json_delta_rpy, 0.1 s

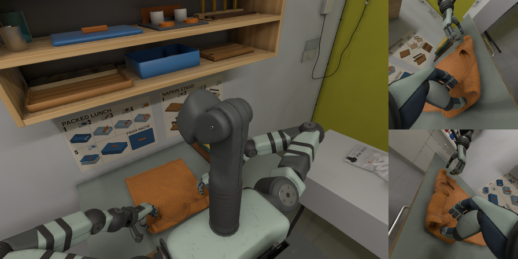R 347 -154 60, 7 13 -99, 47 87 14, 34, tips 12 16 104, 18 62 105, 3 62 105, -11 63 102. L 360 109 58, 6 -13 -99, -48 87 -14, 34, tips 13 -16 105, 18 -63 105, 4 -63 105, -11 -62 102. Base. Camera -167 189 800, 72 -42 -55, -53 -84 -6

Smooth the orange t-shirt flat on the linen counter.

{"right": {"position": {"x": 3.7, "y": 0.8, "z": 5.6}, "rotation": {"roll": -0.2, "pitch": 0.3, "yaw": -1.6}}, "left": {"position": {"x": 3.4, "y": -0.5, "z": 5.6}, "rotation": {"roll": 0.3, "pitch": 0.2, "yaw": 1.4}, "grip": 0.42}}
